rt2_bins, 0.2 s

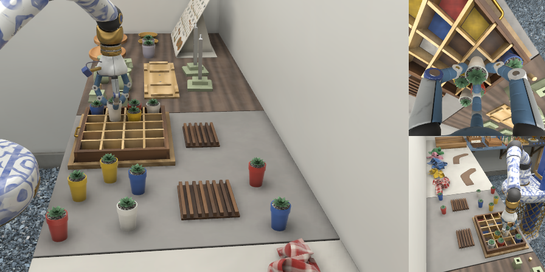R 375 454 99, -1 0 -100, -21 98 0, 39, tips 0 -28 146, 23 13 146, -24 14 146. Base. Camera 477 -896 639, 12 89 -44, 99 -12 2

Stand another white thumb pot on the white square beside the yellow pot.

0 128 128 111 128 128 128 212 128 128 128 128 128 128 127 127 129 128 128 128
